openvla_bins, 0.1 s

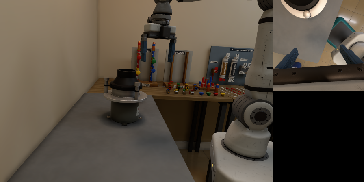R 79 -122 671, -6 97 25, 90 -5 43, 108. Camera 1175, 6 -97 -25

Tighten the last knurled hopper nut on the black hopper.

128 128 128 128 128 127 254
